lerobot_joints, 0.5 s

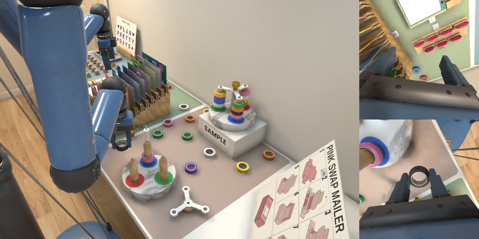R joints -39 -19 120 0 -100 -14, 264 -65 940, 0 0 -100, -80 60 0, 43. L joints 15 15 103 0 -113 -60, 512 332 1049, 9 2 -100, 70 71 8, 94. Torso joints 832. Base. Camera -135 -709 1573, 60 55 -58, 68 -73 1
{"right_j1.pos": -39.4, "right_j2.pos": -18.9, "right_j3.pos": 119.6, "right_j4.pos": 0.0, "right_j5.pos": -100.3, "right_j6.pos": -13.7, "right_grip.pos": 45, "left_j1.pos": 15.0, "left_j2.pos": 15.0, "left_j3.pos": 103.1, "left_j4.pos": -0.1, "left_j5.pos": -112.9, "left_j6.pos": -60.0, "left_grip.pos": 100, "t1.pos": 831.7, "forward.pos": 0.0, "left.pos": 0.0, "turn_left.pos": 0.0}

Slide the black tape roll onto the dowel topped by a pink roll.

{"right_j1.pos": -23.1, "right_j2.pos": -19.0, "right_j3.pos": 133.9, "right_j4.pos": 0.0, "right_j5.pos": -113.9, "right_j6.pos": -30.0, "right_grip.pos": 41, "left_j1.pos": 15.0, "left_j2.pos": 14.9, "left_j3.pos": 103.2, "left_j4.pos": -0.1, "left_j5.pos": -112.9, "left_j6.pos": -60.0, "left_grip.pos": 100, "t1.pos": 831.7, "forward.pos": 0.1, "left.pos": 0.1, "turn_left.pos": 0.0}
